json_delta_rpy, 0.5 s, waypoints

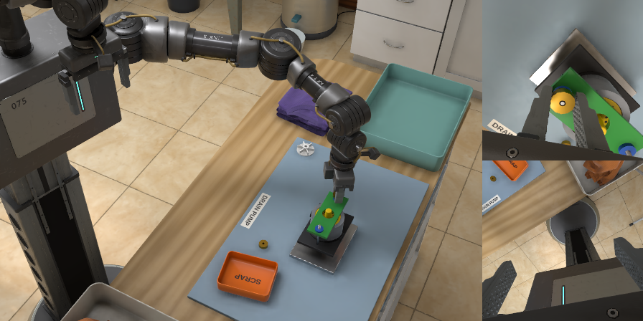R 314 38 1473, 0 0 -100, 0 -100 0, 110. L 573 529 998, 0 0 -100, 76 -66 0, 25. Base. Camera 1213 -418 2281, -51 47 -72, 69 73 -1

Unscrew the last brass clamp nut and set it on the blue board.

{"right": {"position": {"x": 0.1, "y": -0.6, "z": -0.1}}, "left": {"position": {"x": -0.2, "y": -0.5, "z": 0.3}, "rotation": {"roll": 0.0, "pitch": -0.1, "yaw": -66.6}, "grip": 0.36}}
